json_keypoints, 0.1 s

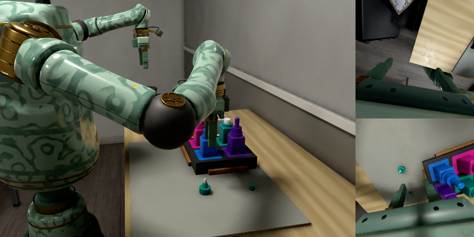R 450 -192 143, 1 1 -100, 18 98 1, 46. L 367 458 253, 1 0 -100, 0 -100 0, 110. Base. Camera 196 -868 449, 22 92 -33, 97 -24 -2
{"right": {"points": [449.3, -193.1, 263.2, 444.3, -224.2, 142.9, 456.2, -159.7, 143.6]}, "left": {"points": [365.8, 458.5, 373.4, 366.7, 393.0, 253.7, 366.6, 523.0, 253.2]}, "base": [0.0, 0.0, 0.000]}

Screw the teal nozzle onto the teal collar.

{"right": {"points": [430.3, -220.9, 226.8, 428.8, -253.0, 106.7, 431.7, -187.6, 107.0]}, "left": {"points": [365.9, 458.3, 373.5, 366.8, 393.0, 253.6, 366.8, 523.0, 253.3]}}
